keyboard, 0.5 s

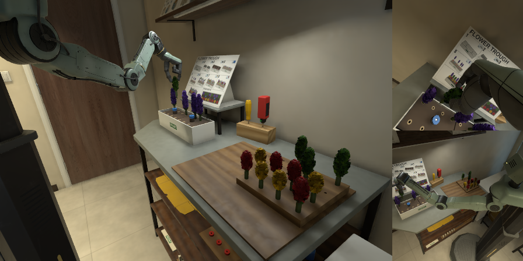R -145 146 1320, 2 100 3, 85 -3 53, 19, tips 19 30 148, 20 83 150, 8 54 76, -13 51 67. Base. Camera 446, -3 35 93, 100 8 0

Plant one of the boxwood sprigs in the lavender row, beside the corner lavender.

> a1 f55 w2 k2 j1 x15
